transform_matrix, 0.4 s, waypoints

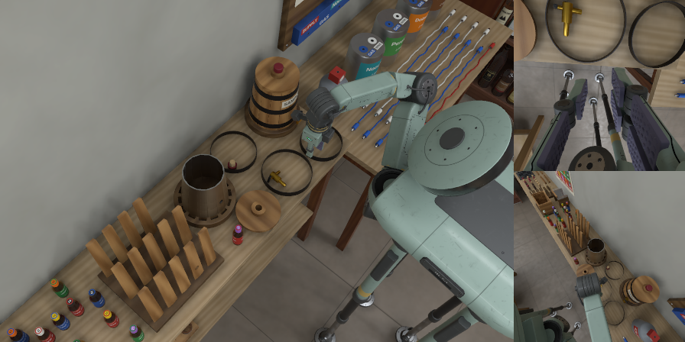R 488 58 196, 3 -10 -99, 21 -97 11, 27. Base. Camera 37 810 1496, 34 -38 -86, -68 -73 6
matrix: 0.977 0.211 0.025 0.488 0.212 -0.972 -0.102 0.058 0.003 0.105 -0.994 0.196; gripper: 0.027
base: 0.000 0.000 0.000

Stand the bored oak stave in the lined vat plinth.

matrix: 0.977 0.211 0.025 0.488 0.212 -0.972 -0.103 0.059 0.002 0.106 -0.994 0.196
base: -0.010 0.044 -0.030
